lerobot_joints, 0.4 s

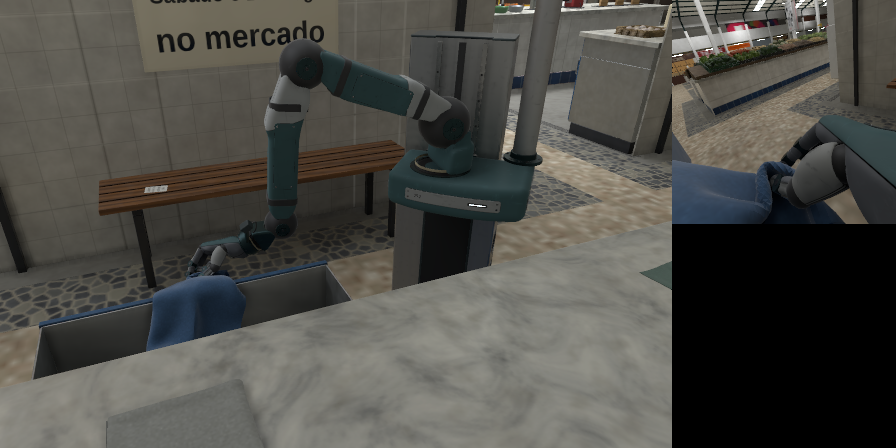R joints 56 60 116 -58 67, 419 -462 747, 79 -18 -58, -22 -97 0, 0, tips 15 43 122, 16 61 125, 6 44 66. Torso joints 586. Camera 1181 216 1392, -82 -35 -46, -39 92 -1
{"j1.pos": 55.8, "j2.pos": 59.7, "j3.pos": 115.7, "j4.pos": -57.6, "j5.pos": 66.7, "grip.pos": 0, "thumb_x.pos": 14.6, "thumb_y.pos": 43.2, "thumb_z.pos": 121.9, "index_x.pos": 16.1, "index_y.pos": 61.0, "index_z.pos": 124.7, "middle_x.pos": 6.3, "middle_y.pos": 43.9, "middle_z.pos": 65.9, "t1.pos": 586.0}

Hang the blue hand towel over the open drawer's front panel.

{"j1.pos": 55.8, "j2.pos": 59.7, "j3.pos": 115.7, "j4.pos": -57.6, "j5.pos": 66.7, "grip.pos": 20, "thumb_x.pos": 15.3, "thumb_y.pos": 23.3, "thumb_z.pos": 124.6, "index_x.pos": 15.0, "index_y.pos": 70.1, "index_z.pos": 125.6, "middle_x.pos": 6.3, "middle_y.pos": 43.6, "middle_z.pos": 74.4, "t1.pos": 586.0}
